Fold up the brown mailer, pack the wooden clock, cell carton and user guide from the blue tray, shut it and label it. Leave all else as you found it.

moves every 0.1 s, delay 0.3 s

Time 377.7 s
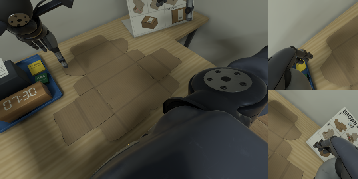C560 R530543346500600500436500577096t515488623i521606624m504606625r487607622l472604602e611536309 L432569324500600500564500423096t515512623i521394624m504394625r487393622l472396602e390533250 E461559

hold
E510497
E535490
E568481
E599472
E615467
E614467
E593474
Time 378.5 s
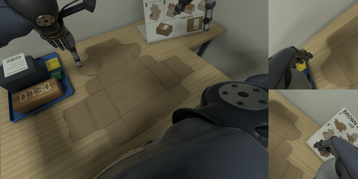C556 R555544335500600500455500590096t515488623i521606624m504606625r487607622l472604602e626538281 L455570336500600500545500411096t515512623i521394624m504394625r487393622l472396602e397535273 E474556

E558483
hold
hold
hold
hold
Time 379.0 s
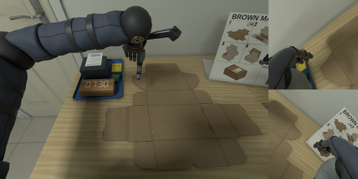C549 R595547299500600500499500600096t515488623i521606624m504606625r487607622l472604602e636540219 L506573343500600500501500400096t515512623i521394624m504394625r487393622l472396602e426537312 E499548

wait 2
B500500501
B498500507
B495500519
B491500533
R498499500 L498499499 B487499545
B484499556
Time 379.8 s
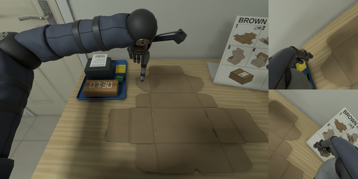C549 R596547298500600500500500600096t515488623i521606624m504606625r487607622l472604602e635540218 L507573342500600500500500400096t515512623i521394624m504394625r487393622l472396602e426537311 E500548

B481499564
L499500500 B479499570
R499500500 B479499575
B479498577
B478498576
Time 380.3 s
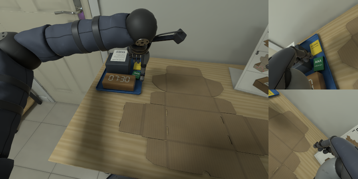C549 R596547298500600500500500600096t515488623i521606624m504606625r487607622l472604602e636541220 L507573342500600500500500400096t515512623i521394624m504394625r487393622l472396602e424537309 E500548

B479499571
B481499564
B484499557
R501500500 B487499547
B490499534
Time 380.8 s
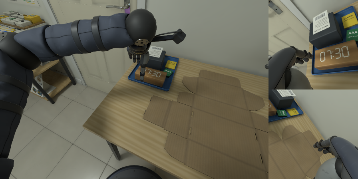C549 R596547298500600500500500600096t515488623i521606624m504606625r487607622l472604602e636541218 L506573343500600500500500400096t515512623i521394624m504394625r487393622l472396602e427538312 E500548

L501500500 B494500520
B498500508
R502501500 L502500500
hold
L500500500
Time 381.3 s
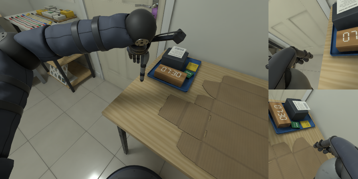C549 R596547298500600500500500600096t515488623i521606624m504606625r487607622l472604602e636541218 L507573343500600500500500400096t515512623i521394624m504394625r487393622l472396602e427538313 E500548

R499499499
hold
hold
hold
hold
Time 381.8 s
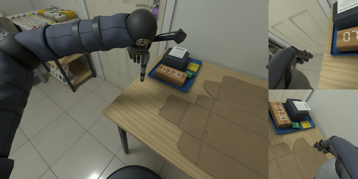C549 R596547298500600500500500600096t515488623i521606624m504606625r487607622l472604602e636540217 L507573343500600500500500400096t515512623i521394624m504394625r487393622l472396602e427537312 E500548

R500499500 L500499500
R500496500e500496500 L500496500e500496500
R500491500e500491499 L500491500e500491500
R499487500e500486499 L500487500e500487500
R499484500e500483499 L499484500e500484500
R500480500e500481500 L500480500e500481500
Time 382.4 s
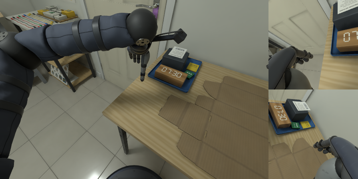C549 R596547298500600500500500600096t515488623i521606624m504606625r487607622l472604602e636541217 L507573343500600500500500400096t515512623i521394624m504394625r487393622l472396602e427538312 E500548

R500476500e501482504 L500477500e500479500
R500475499e502483507 L500475499e500477500
R500476500e501480504 L500476499e500477500
R500477500e500477500 L500477500e500478500
R499479500e500478499 L500478500e500479500
